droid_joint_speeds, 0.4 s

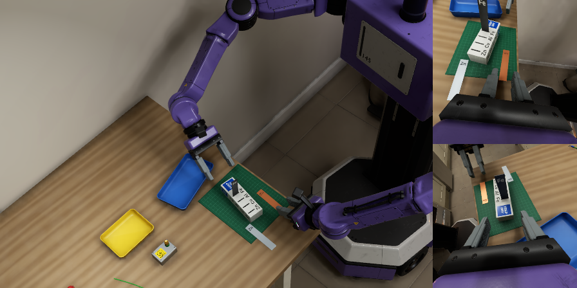R joints 90 34 65 61 139 69 -111, 622 -129 68, 0 76 -65, 100 0 0, 67. L joints 104 37 43 90 10 -37 87, 545 78 44, 9 -79 -61, -99 -10 0, 31. Torso joints 776. Camera 1125 719 1547, -30 -51 -81, -80 60 -8

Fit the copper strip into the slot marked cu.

[0.00, 0.00, 0.00, 0.01, 0.00, -0.01, 0.01, 0.29, -0.14, -0.08, 0.05, -0.09, 0.02, 0.05, -0.08, 0.67, 0.000]
